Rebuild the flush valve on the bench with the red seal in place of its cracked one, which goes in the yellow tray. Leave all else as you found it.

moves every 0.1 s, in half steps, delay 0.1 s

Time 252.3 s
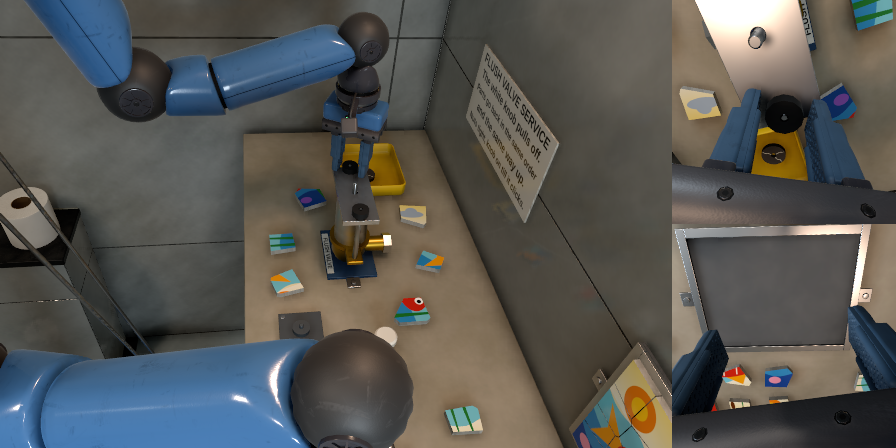C543 R508632294500600500471500596094e432596303 L516640435500600500403500524036e440591414

L500498500500392500500
L500500500500392500500
L500500500500392500500
L500498500500392500500
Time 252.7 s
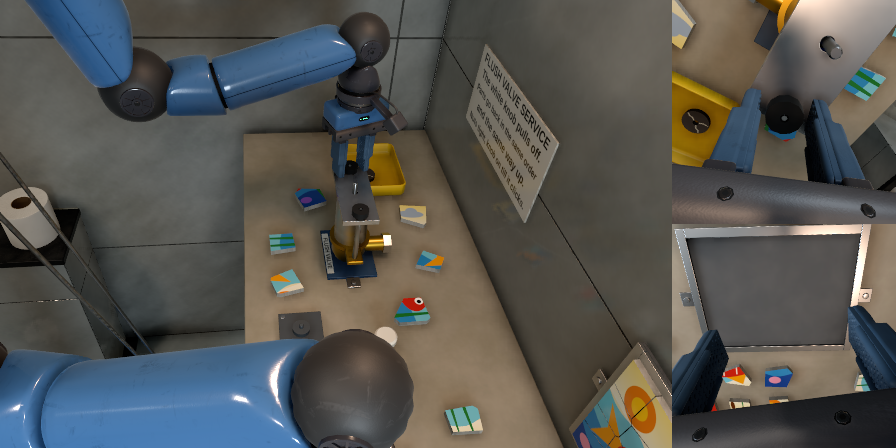C543 R508632294500600500471500596094e432596303 L516640435500600500417500445036e440591414

L498498501500392500500
L498500501500394500500
L500500500500414500500
L500500500500438500479
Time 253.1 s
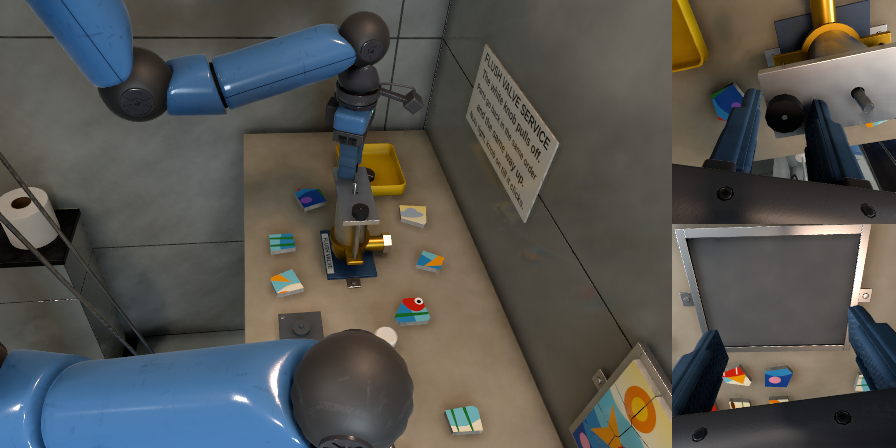C543 R508632294500600500471500596094e432596303 L516639435499600500488500401036e440591414

L500500500502462499500
hold
L499498498500516500500
L500498500500546500500
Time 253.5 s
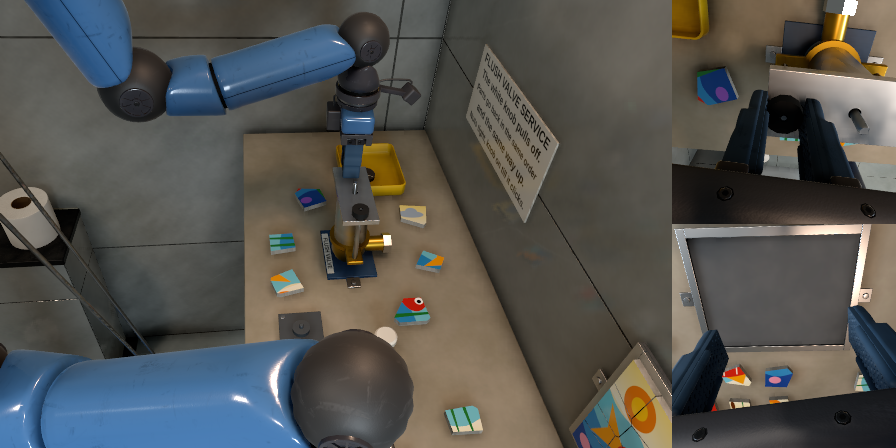C543 R508632294500600500471500596094e432596303 L516640435500600500499500400026e440591414

L500498500500576500500
L500498500500598500500
L500498500500608500500
L500500500500610500500
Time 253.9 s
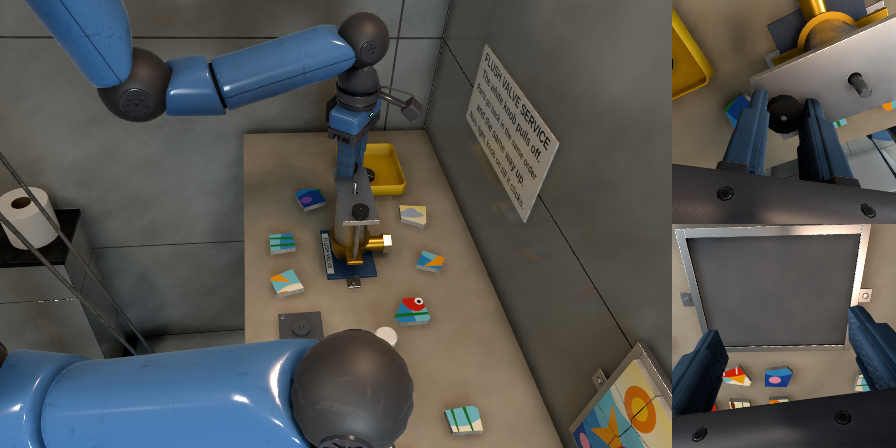C543 R508632294500600500471500596094e432596303 L516640435500600500444500417026e440591414

L500500500500610500500
L500500500500608500500
L500500500500608500500
L500500500500610500500
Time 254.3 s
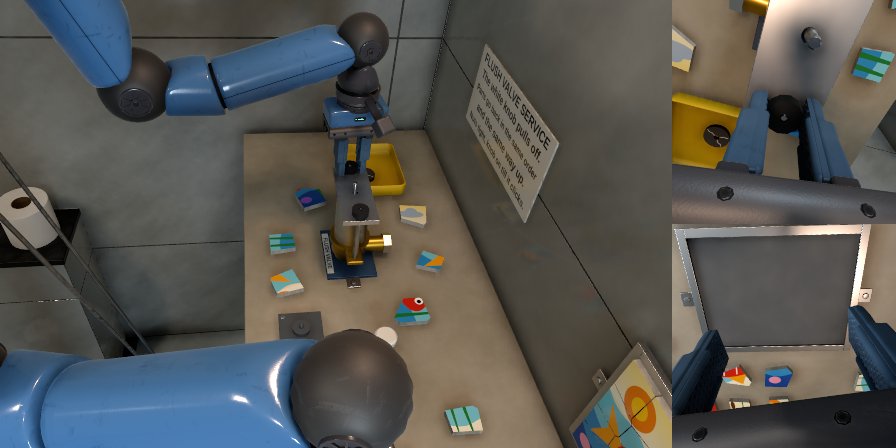C543 R508632294500600500471500596094e432596303 L516640435500600500400500496026e439591414

L500500500500610500500
L500500500500608500500
L500500500500608500500
L500500500500610500500
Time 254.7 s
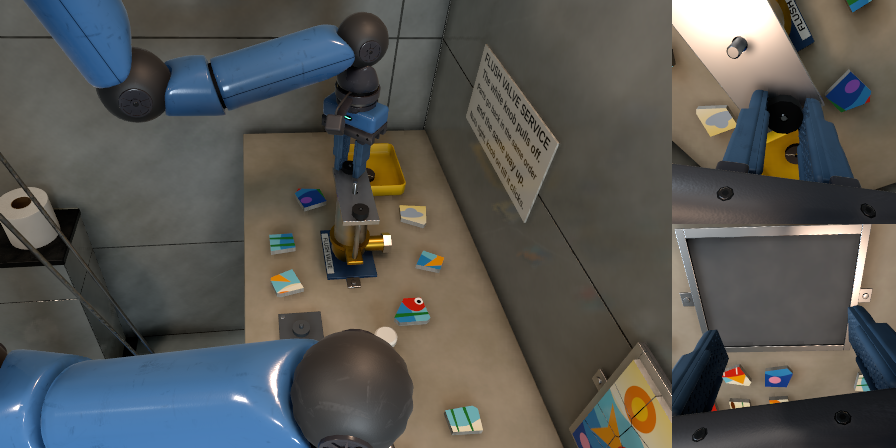C543 R508632294500600500471500596094e432596303 L516640435500600500423500564026e439591414

L500500500500610500500
L500500500500610500500
L500500500500610500500
L500500500500608500500
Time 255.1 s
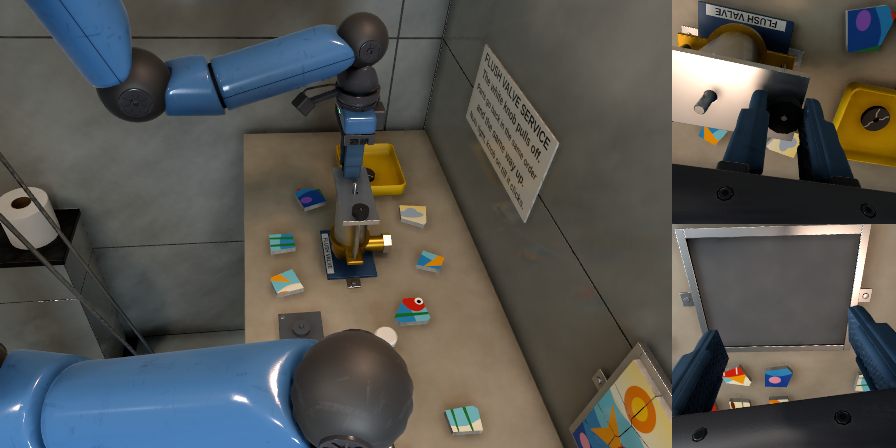C543 R508632294500600500471500596094e432596303 L516640435500600500506500600026e439591414

L500500500500608500500
L500500500500610500500
L500500500500612500500
L500500500500612500500
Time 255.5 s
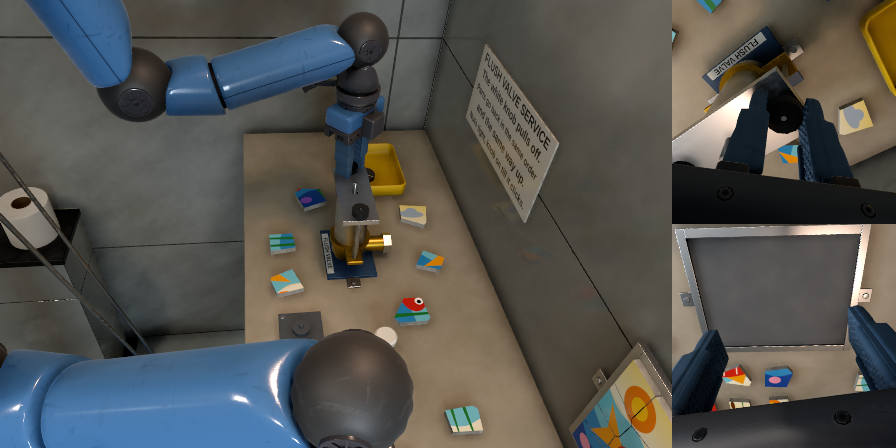C543 R508632294500600500471500596094e432596303 L516640435500600500570500571026e439591414

L500500500500612500500
L500500500500608500500
L500500500500590500500
L500500500500568500500
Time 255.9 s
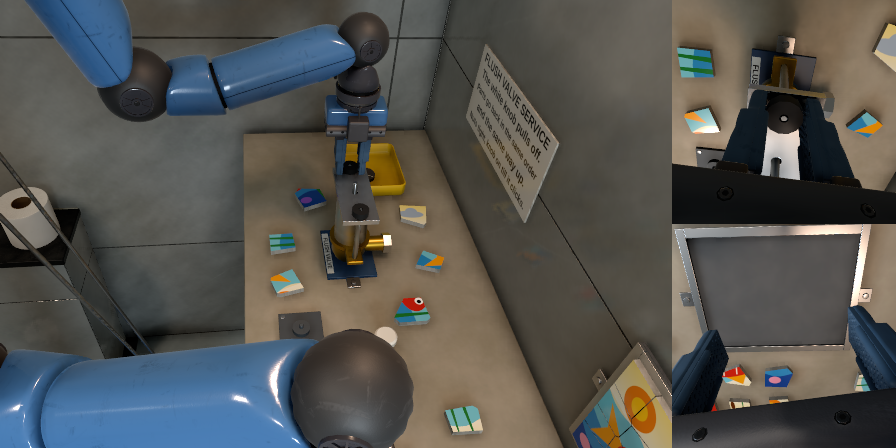C543 R508632294500600500471500596094e432596303 L516640435500600500600500500027e440591414

L500500500500536500500
hold
hold
L500500500500518500500
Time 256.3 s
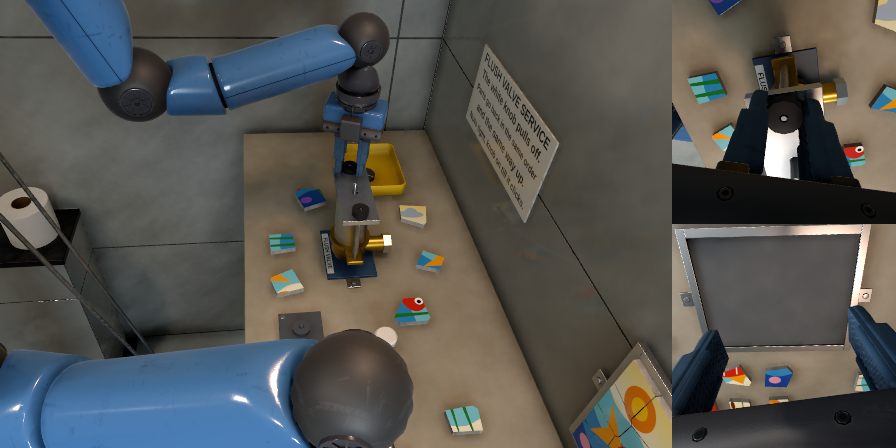C543 R508632294500600500471500596094e432596303 L516640435500600500597500478026e440591414

L500500500500538500500
L500500500500558500500
L500500500500572500500
L500500500500566500500
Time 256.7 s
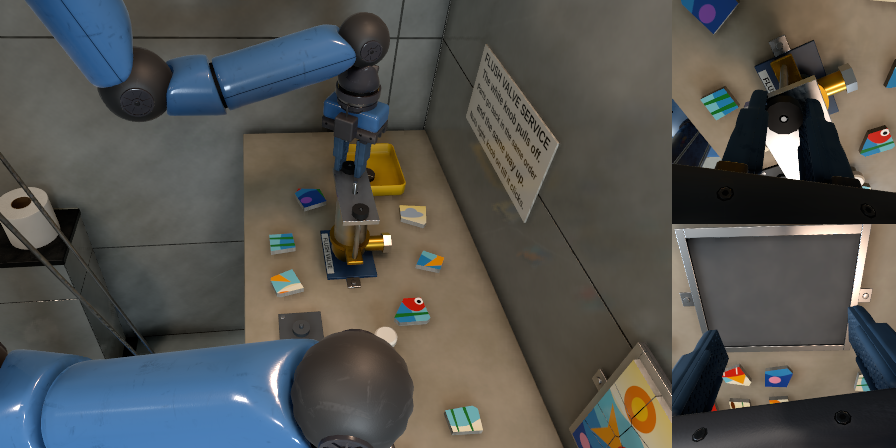C543 R508632294500600500471500596094e432596303 L516640435500600500586500448027e440591414

L499500498500548500500
L499500498500526500500
hold
hold
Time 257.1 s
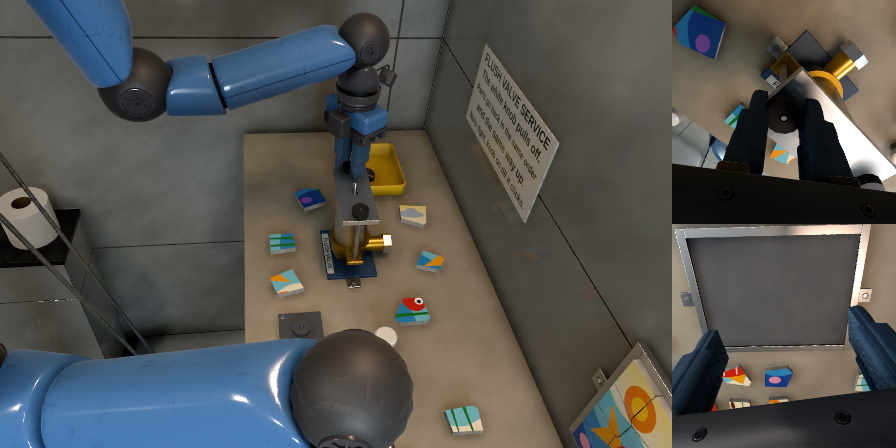C543 R508632294500600500471500596094e432596303 L516640435500600500567500426026e440591414

L500500500500500500516
L500500500500496500500
hold
hold
hold
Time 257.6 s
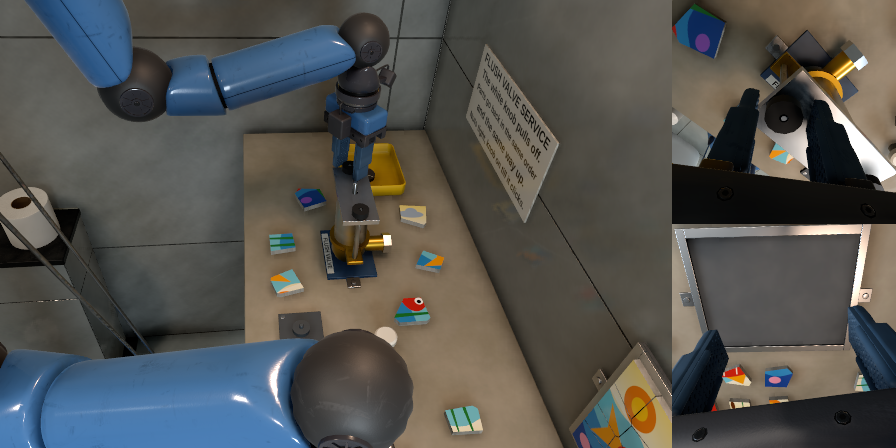C543 R508632294500600500471500596094e432596303 L516640435500600500569500427042e440591414

hold
hold
L500482500
L500464496500496500512
L506446478500488500500
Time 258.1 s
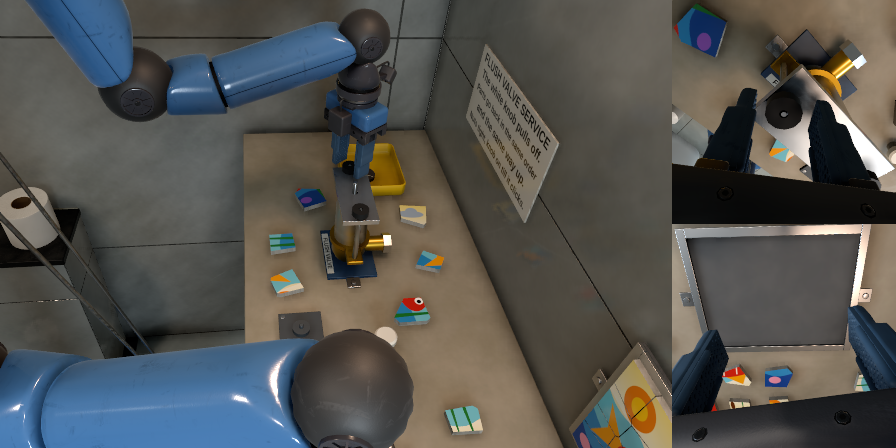C543 R508632294500600500471500596094e432596303 L516636435500600500570500428042e440591414

L512440456500480500500
L515454437500472500500
L518476425500466500500
L518492421500464500500
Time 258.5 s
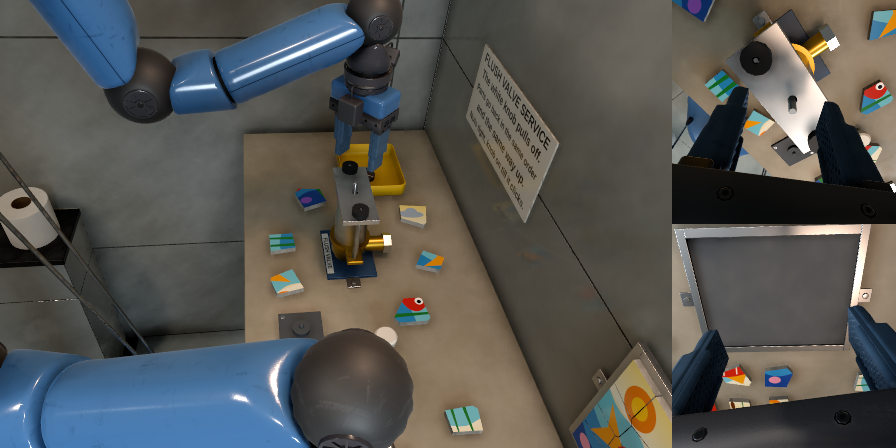C543 R508632294500600500471500596094e432596303 L519626422500600500583500444054e443590410

L518500421500464500500
L519506422498462501500
L519510422498462501500
L517512423499464498500
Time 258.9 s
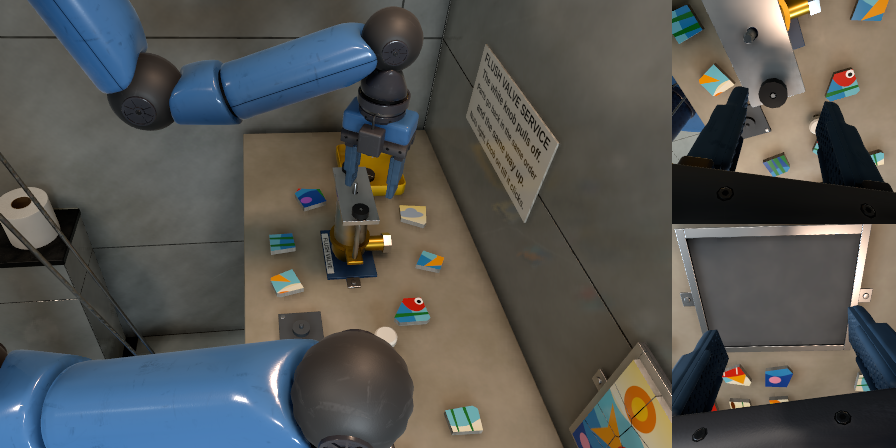C543 R508632294500600500471500596094e432596303 L523627407500600500594501466054e445589406

L518516425499464498500
L518522425500464500500
L518526425500464500500
L519538427498464501500
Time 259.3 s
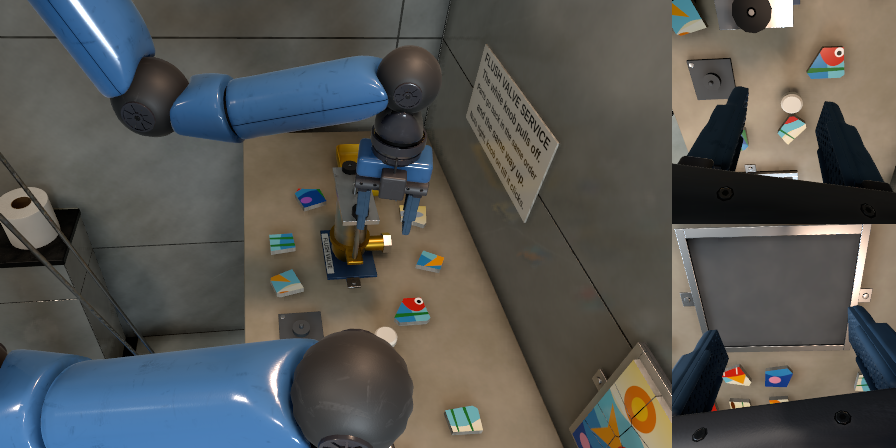C543 R508632294500600500471500596094e432596303 L527631390500600501600500493054e449588401

L516554430497464499500
L514574442499470498500
L512590456500478500500
L507596471499486498500
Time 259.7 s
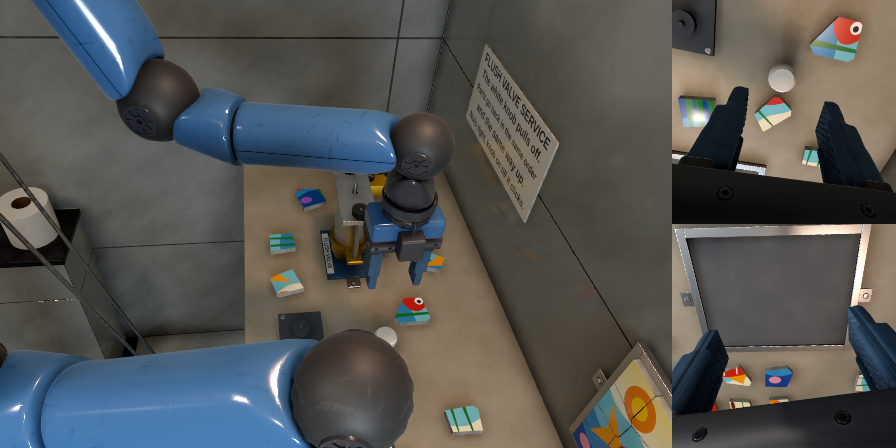C543 R508632294500600500471500596094e432596303 L530646376499600500598500518054e452586395

L504594483499492498500
L501572493499496498500
L500544500
L500520500
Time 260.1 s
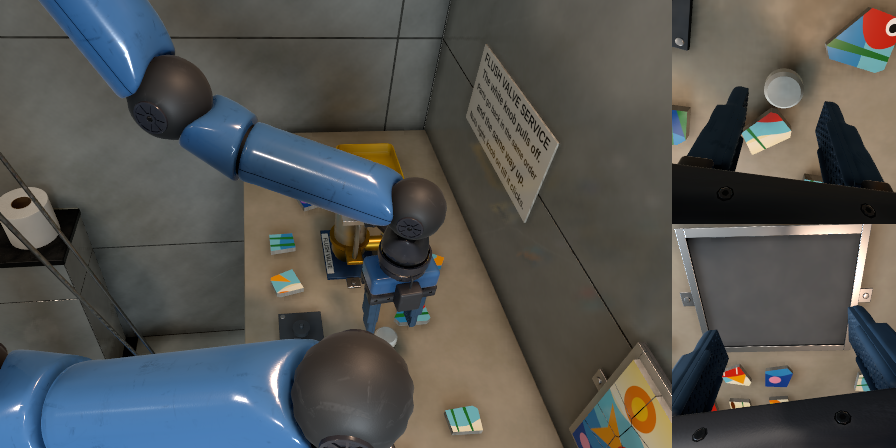C543 R508632294500600500471500596094e432596303 L531664372500600500597500524054e457582392

L500506500
hold
hold
L498512501
L498528501
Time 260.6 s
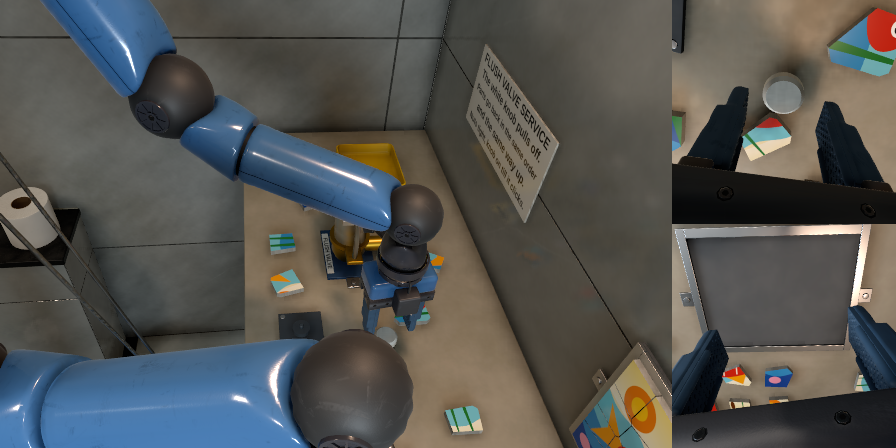C543 R508632294500600500471500596094e432596303 L531665372500600500597500523054e458582392

L500536500
L500536500
L500528500
L500518500500500500469
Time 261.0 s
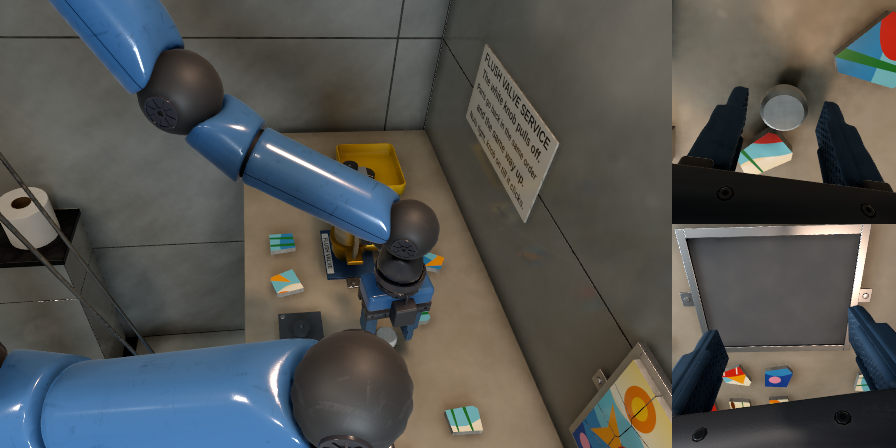C543 R508632294500600500471500596094e432596303 L531673372500600500597500523054e462579391

L502508499
L500504500
hold
hold
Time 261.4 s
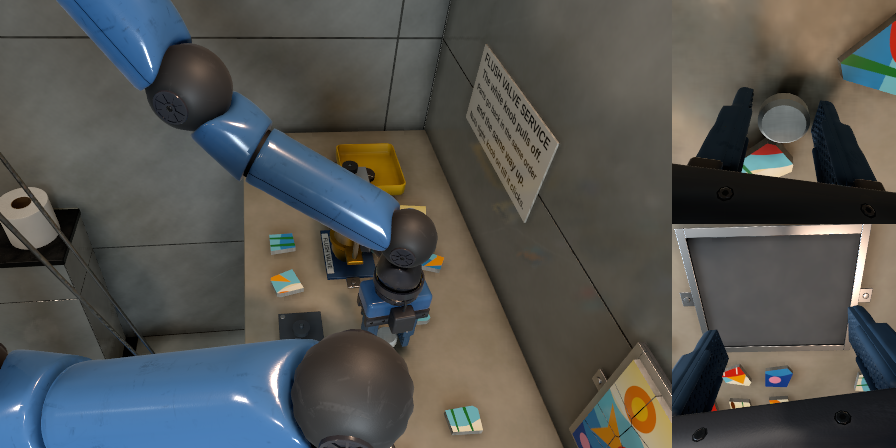C543 R508632294500600500471500596094e432596303 L531675372500600500597500523035e464578391

hold
hold
hold
L499482503
L498460505
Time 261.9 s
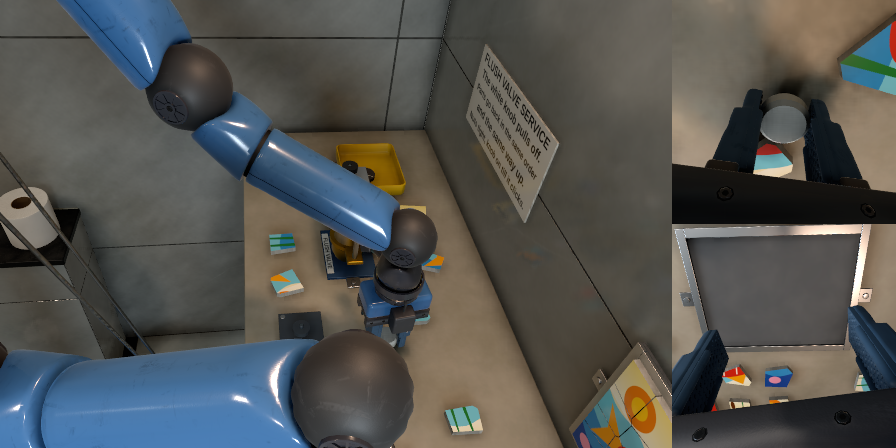C543 R508632294500600500471500596094e432596303 L531675372500600500597500523034e464578391

L494436518
L491414530
L487404540
L485402547
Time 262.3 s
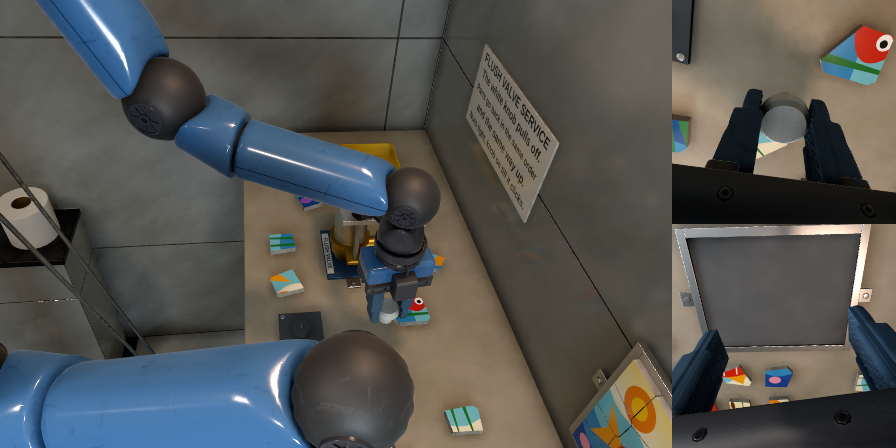C543 R508632294500600500471500596094e432596303 L530656378501600500597499523034e452586396

L485404552
L486406554
L483412562
L480422571
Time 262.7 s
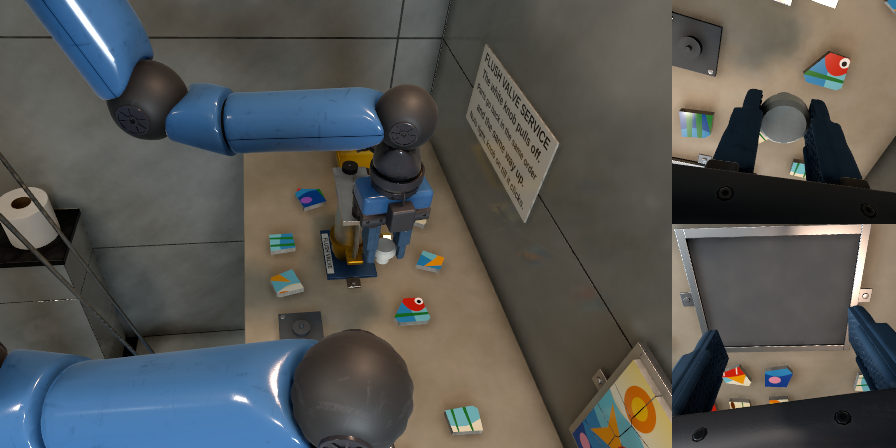C543 R508632294500600500471500596094e432596303 L526635390501600500597499523034e447589401

L476444586
L472468599
L473494600
L474514593
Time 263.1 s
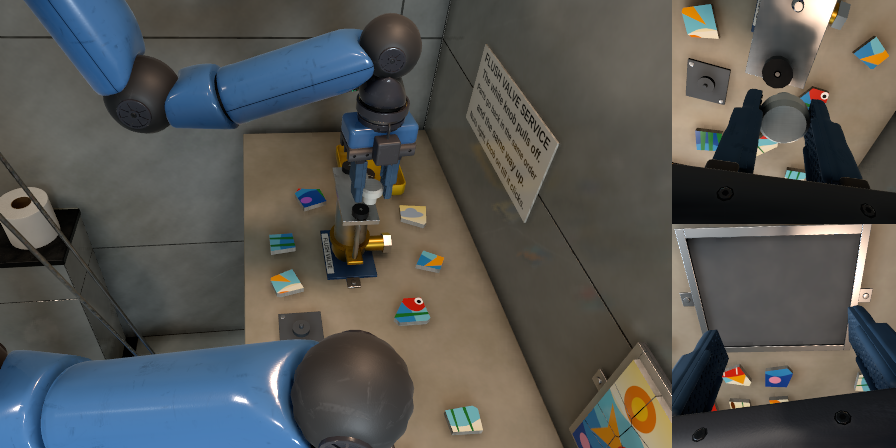C543 R508632294500600500471500596094e432596303 L520628410500600500597500523034e443590407

L480518571
L488514544
L493508520
L498504505
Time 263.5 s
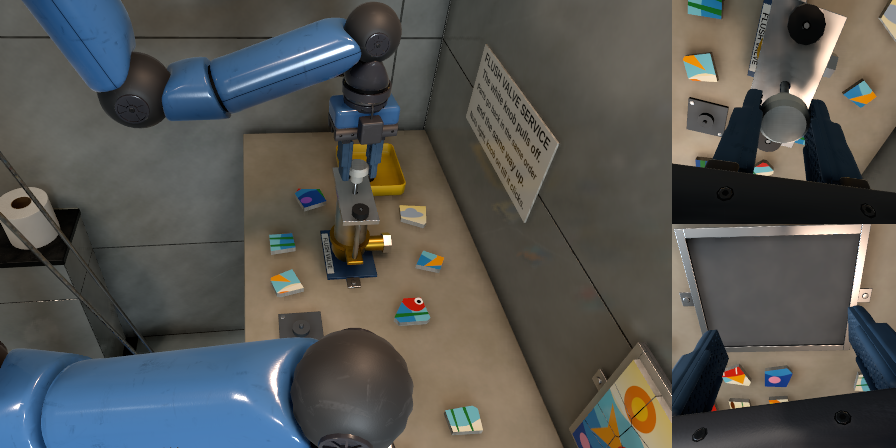C543 R508632294500600500471500596094e432596303 L517631421500600500597500523034e441591410

L500500500
hold
hold
hold
L500506500
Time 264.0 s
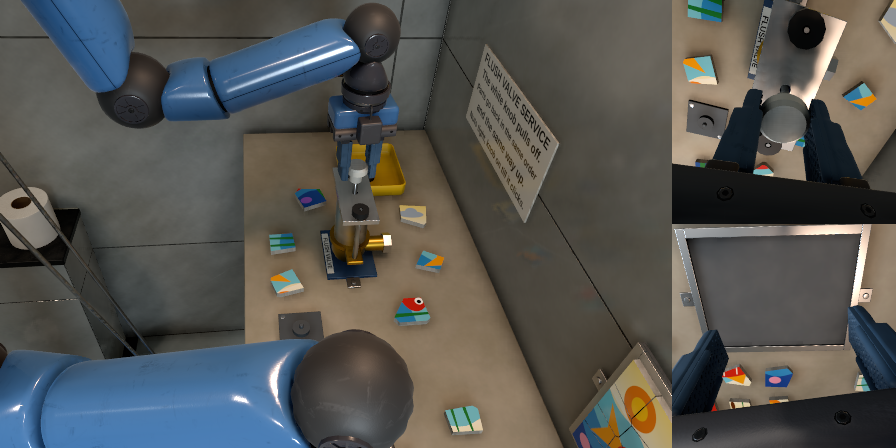C543 R508632294500600500471500596094e432596303 L517631422500600500597500523034e440591410

L502512499
L500516500
L500520500
L500522500
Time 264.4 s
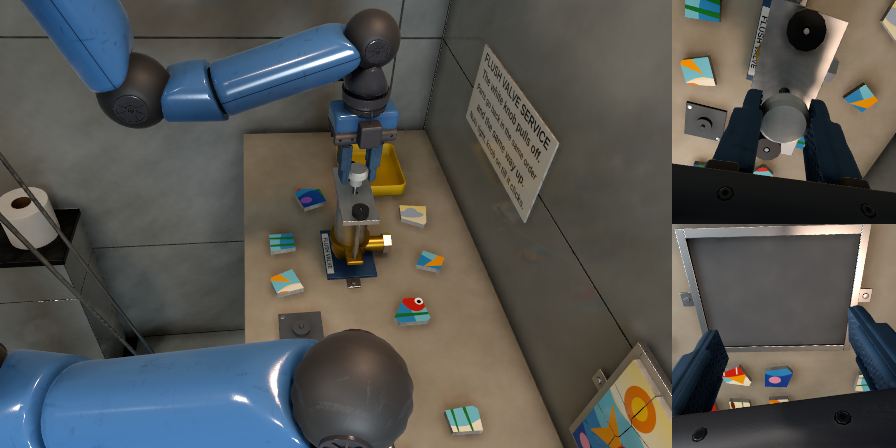C543 R508632294500600500471500596094e432596303 L518633422500600500597500523034e440591410

L500522500
L500520500
L498530501
L498538501
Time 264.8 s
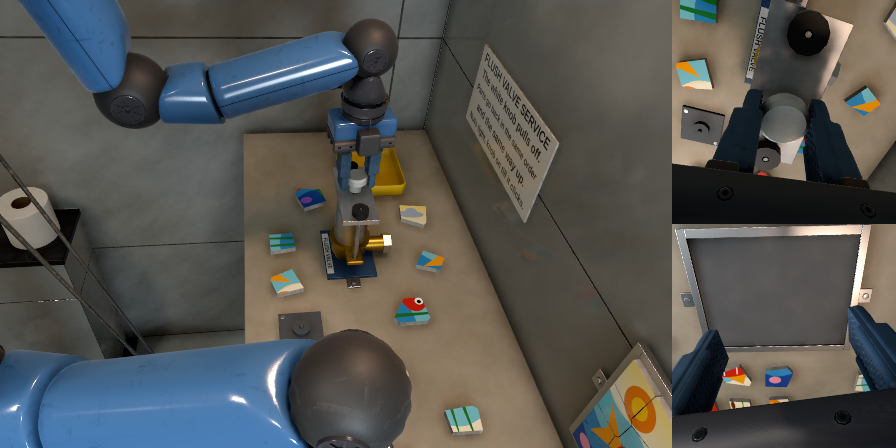C543 R508631294500600500471500596094e432596303 L518636421501600500597499523034e440591410

L498544501
L499544503
hold
hold
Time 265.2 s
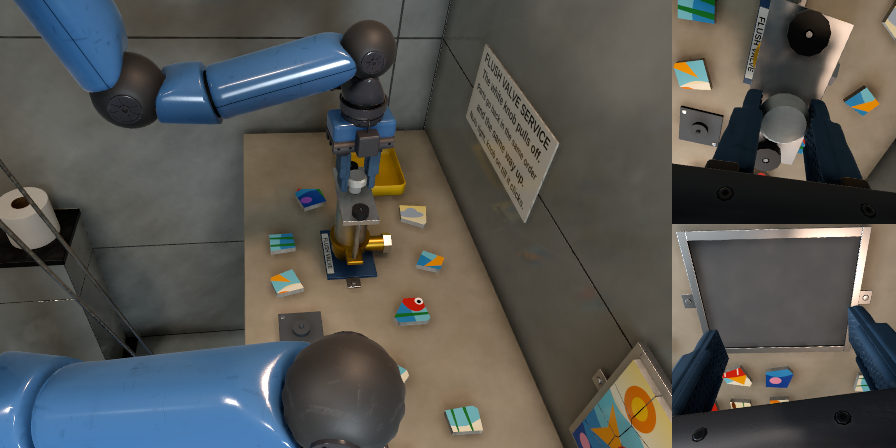C543 R507631293501600500471500596094e432596303 L518636421502600501597498523034e440591410

L499532503
L498520501
L498508501
L498498501
L500496500
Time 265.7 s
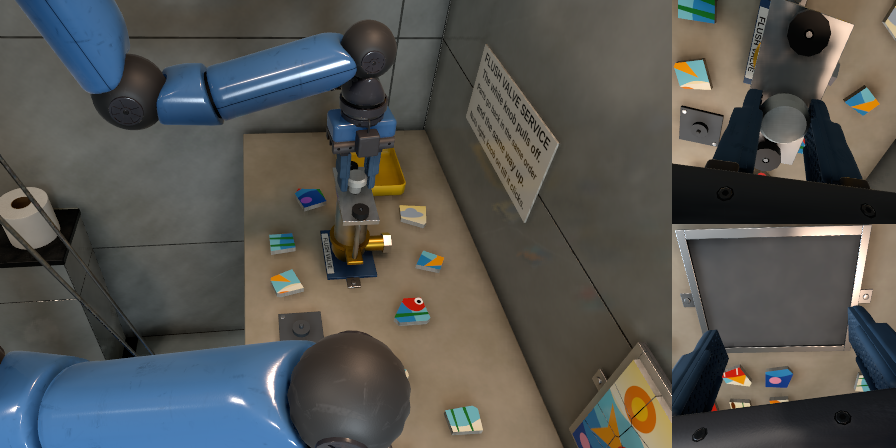C543 R508632294500600500471500596094e432596303 L518636421501600501597498523034e439592410

hold
hold
hold
L500496500499500503522
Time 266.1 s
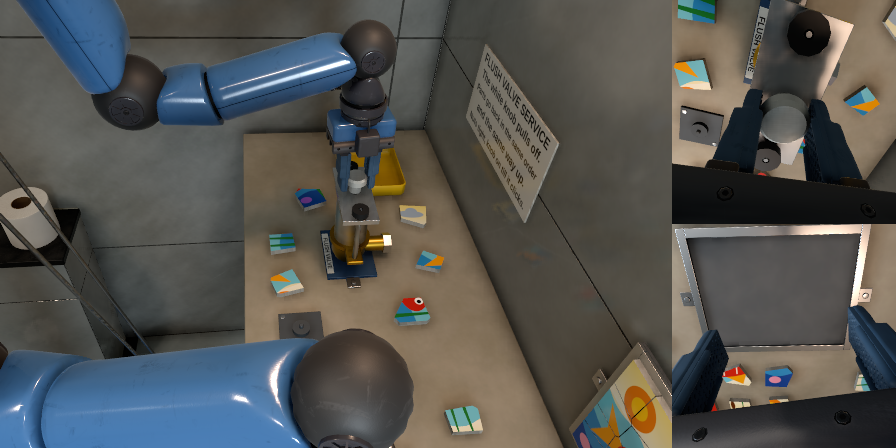C543 R508631294500600500471500596094e432596303 L518636421502600501597498523034e439592410

L500498500
hold
hold
L498500501
L498502501499500503500
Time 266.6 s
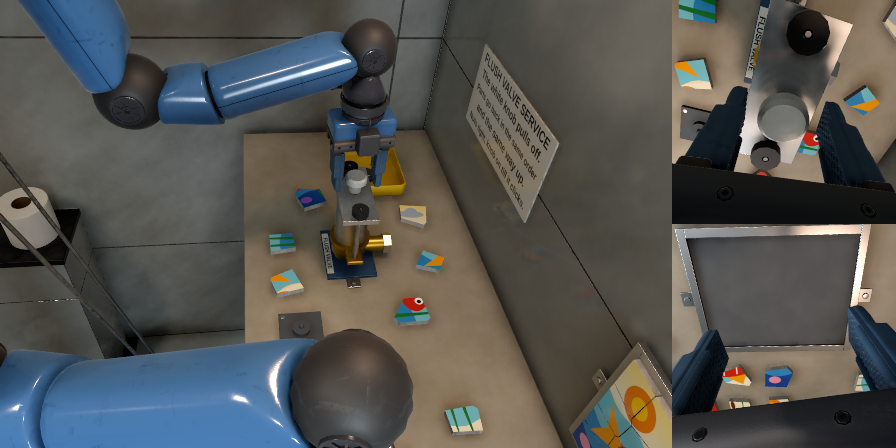C543 R508632294500600500471500596094e432596303 L518636421501600500597499523056e439592410

hold
L500500500
hold
hold
L495498513
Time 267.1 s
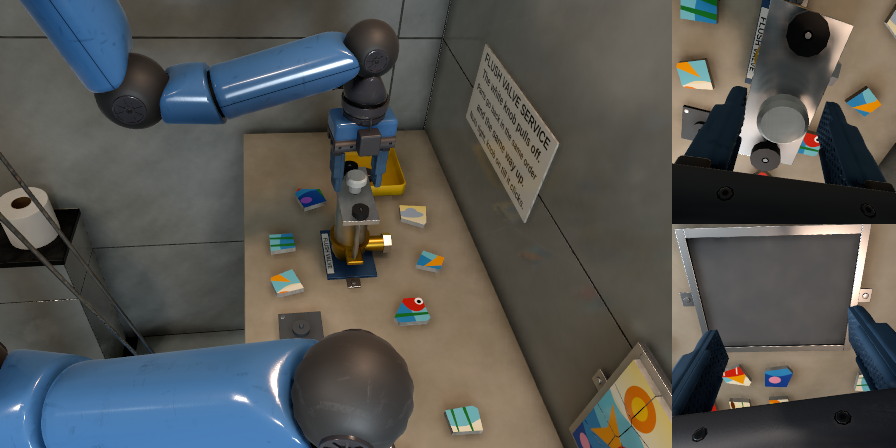C543 R508632294500600500471500596094e432596303 L518636422500600500597500523056e440592410

L492494527500496500538
L488476529497486497500
L484458524493476494500
L473462524492468492500
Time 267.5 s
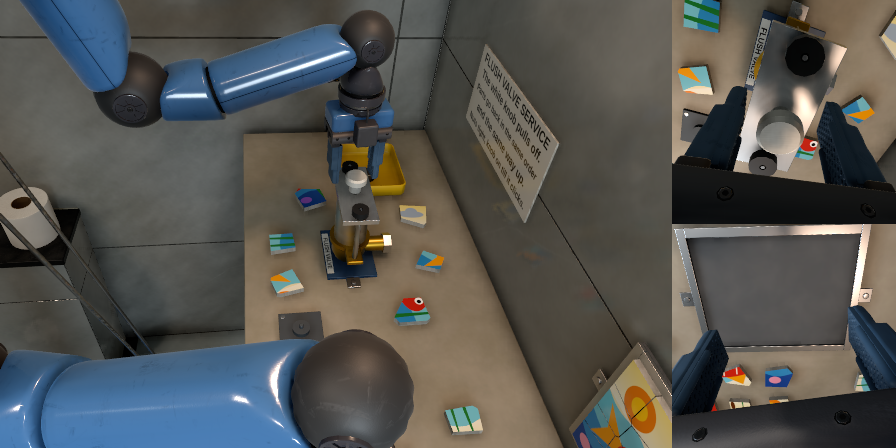C543 R508632294500600500471500596094e432596303 L516634426501600499596499528056e439592411

L463474525491466493500
L456484530491466493500
L453490533489466494500
L451494534489466494500
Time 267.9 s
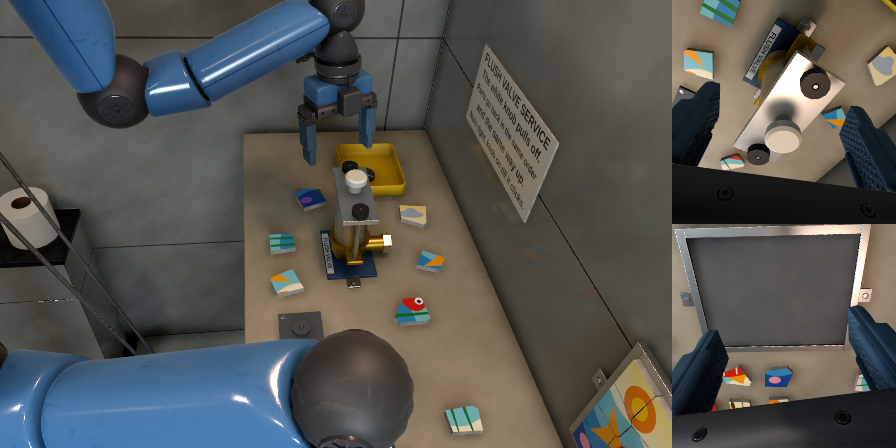C543 R508632294500600500471500596094e432596303 L507627433509599492584497554094e429594413

L451498534490466496500
L460498528490472498500
L470498521492480497500
L483500511495490498500
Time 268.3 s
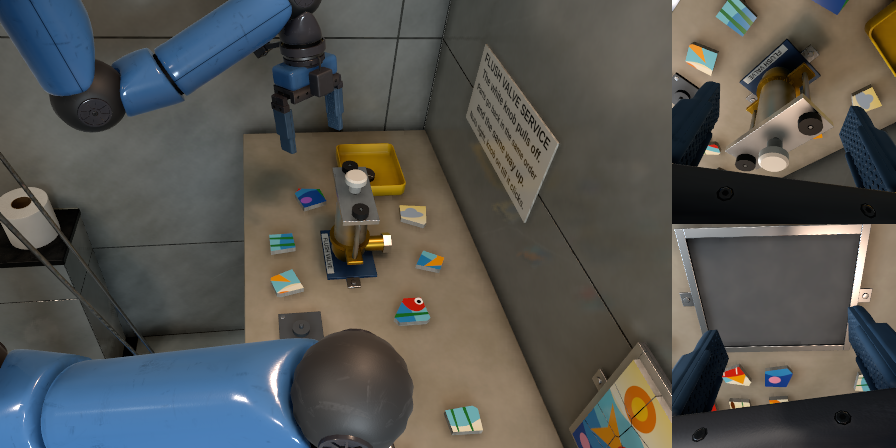C543 R508632294500600500471500596094e432596303 L498626440515598487569499572094e422596412

hold
L500500500501500502500
hold
hold
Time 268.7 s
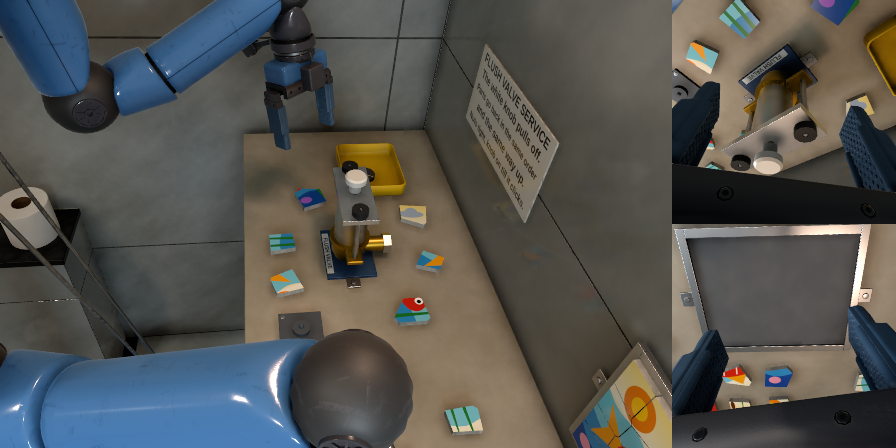C543 R508632294500600500471500596094e432596303 L496626440515598486567500574094e422596412

L500500500
hold
hold
hold
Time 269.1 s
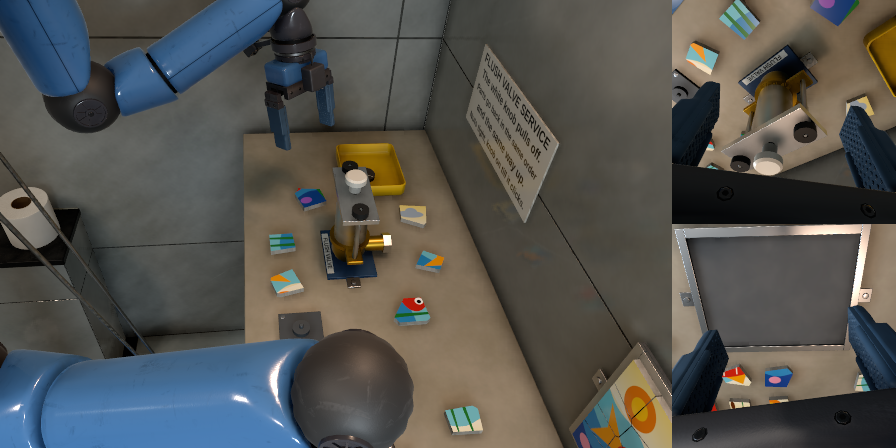C543 R508632294500600500471500596094e432596303 L496626440515598486567500574094e422596412

hold
hold
hold
hold
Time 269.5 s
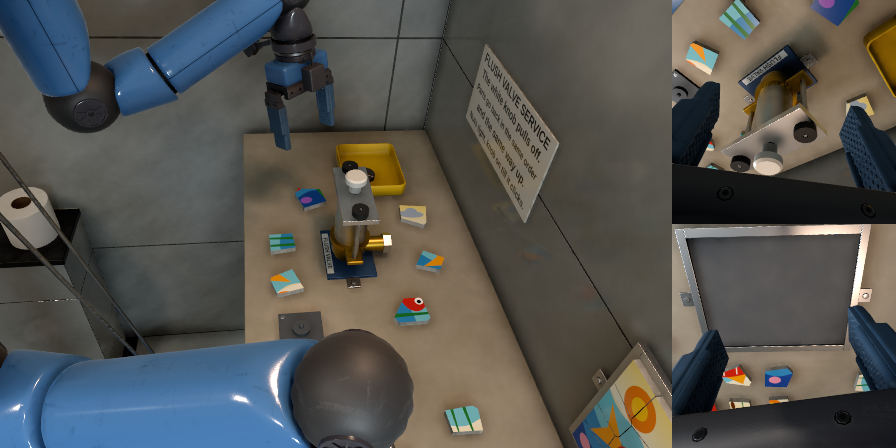C543 R508632294500600500471500596094e432596303 L496626440515598486567500574094e422596412

done
